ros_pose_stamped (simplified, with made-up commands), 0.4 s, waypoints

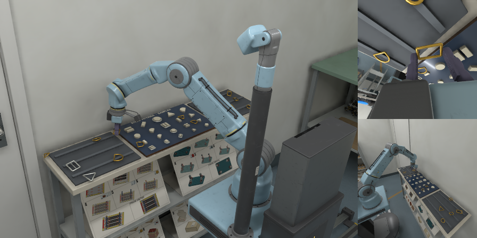R 620 245 906, -4 11 -99, 75 -65 -10, 47. Base. Camera -662 1002 1847, 65 -56 -51, -64 -77 3
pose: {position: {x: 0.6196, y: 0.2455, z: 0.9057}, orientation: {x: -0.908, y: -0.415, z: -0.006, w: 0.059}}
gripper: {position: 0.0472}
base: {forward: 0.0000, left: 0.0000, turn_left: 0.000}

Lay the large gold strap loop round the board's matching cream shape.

pose: {position: {x: 0.6401, y: 0.1308, z: 0.9015}, orientation: {x: -0.919, y: -0.389, z: -0.046, w: 0.033}}
gripper: {position: 0.0393}
